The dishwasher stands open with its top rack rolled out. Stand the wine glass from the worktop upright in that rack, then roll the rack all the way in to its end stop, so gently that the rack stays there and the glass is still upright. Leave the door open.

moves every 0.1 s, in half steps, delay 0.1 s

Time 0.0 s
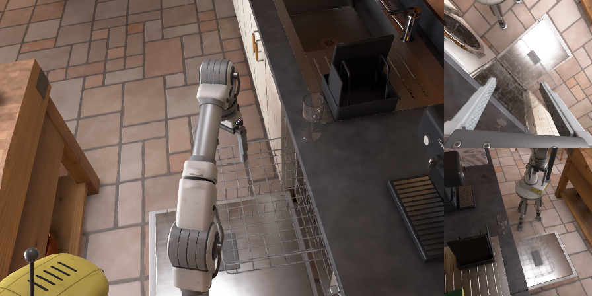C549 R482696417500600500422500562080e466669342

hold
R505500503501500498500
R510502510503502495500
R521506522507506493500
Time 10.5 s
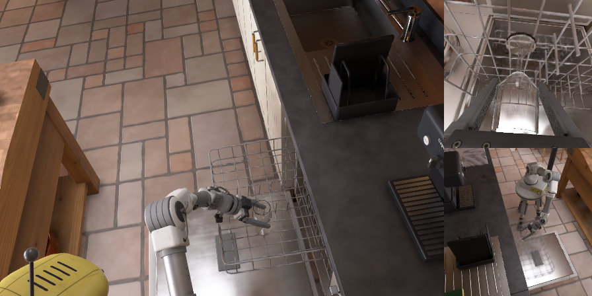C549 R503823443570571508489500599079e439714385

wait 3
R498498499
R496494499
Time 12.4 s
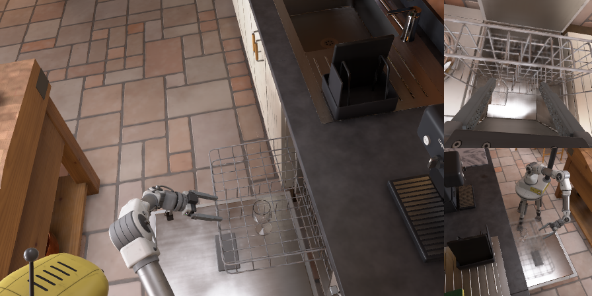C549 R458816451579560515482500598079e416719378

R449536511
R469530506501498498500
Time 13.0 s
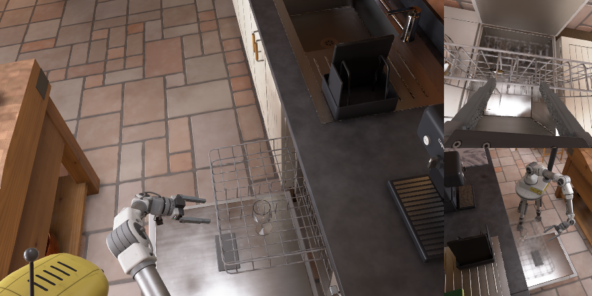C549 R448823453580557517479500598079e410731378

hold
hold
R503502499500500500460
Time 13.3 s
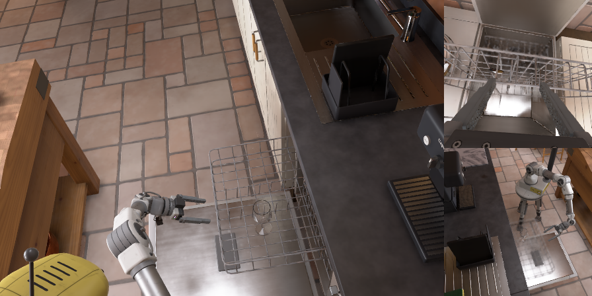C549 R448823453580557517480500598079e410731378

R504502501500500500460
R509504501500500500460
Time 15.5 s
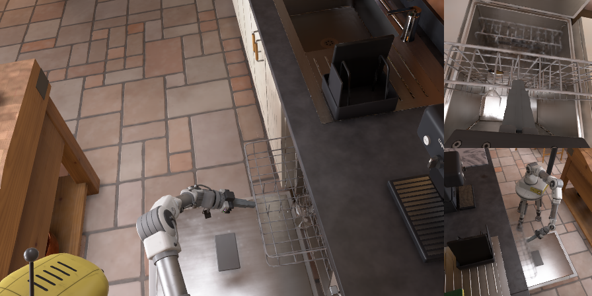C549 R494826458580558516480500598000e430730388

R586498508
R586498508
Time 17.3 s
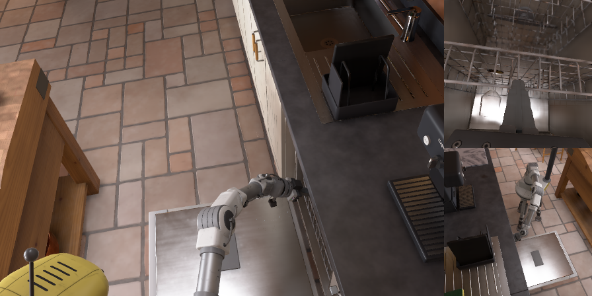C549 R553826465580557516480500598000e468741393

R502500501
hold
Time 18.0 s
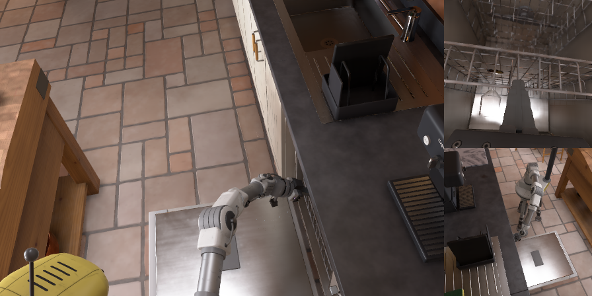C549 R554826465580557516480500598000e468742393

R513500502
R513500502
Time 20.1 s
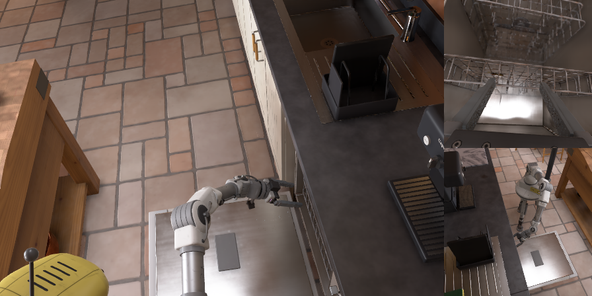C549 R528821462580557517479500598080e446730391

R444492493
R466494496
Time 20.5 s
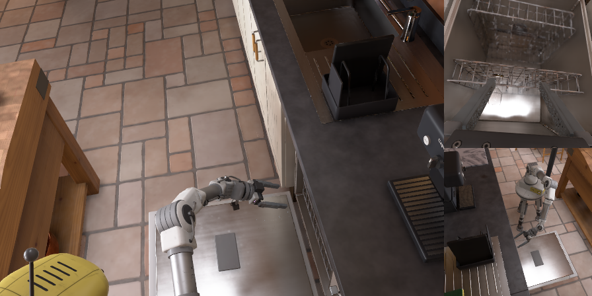C549 R518820461580557517479500598080e441728390

hold
hold
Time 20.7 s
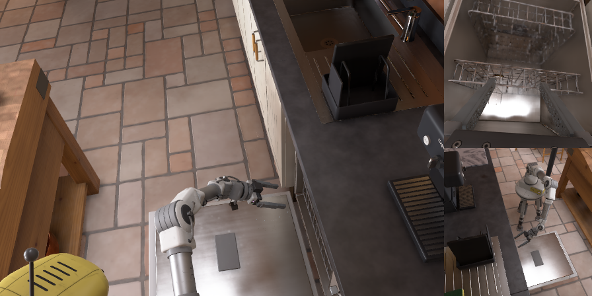C549 R518820461580557517480500598080e441728390

hold
hold
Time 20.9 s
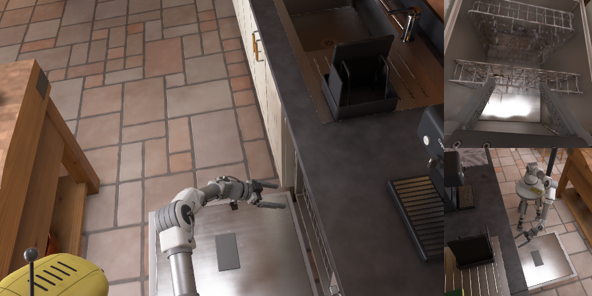C549 R518820461580557517480500598080e441728390

hold
hold
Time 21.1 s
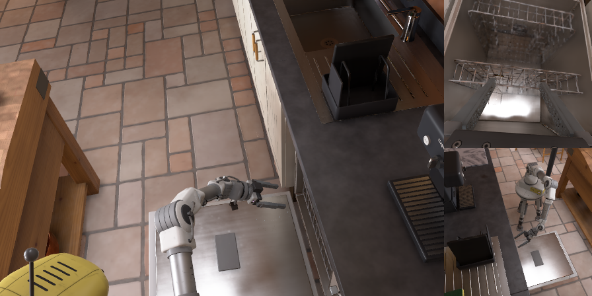C549 R518820461580557517480500598080e441728390

hold
hold
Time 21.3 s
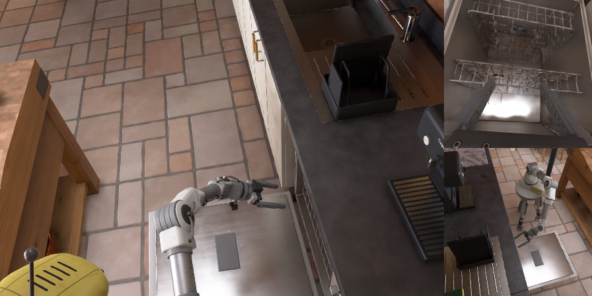C549 R518820461580557517480500598080e441728390

done
